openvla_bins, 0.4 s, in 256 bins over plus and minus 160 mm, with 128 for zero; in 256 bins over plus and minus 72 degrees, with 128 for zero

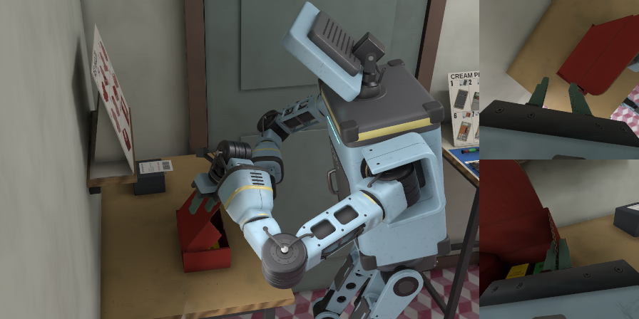R -122 131 1750, -98 19 -8, -17 -48 86, 2. L -104 130 1504, -43 68 60, 78 -6 62, 40. Base. Camera 1089, 0 -87 -50

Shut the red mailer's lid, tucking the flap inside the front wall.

128 128 128 128 128 128 8 110 95 179 108 167 117 144 128 128 128
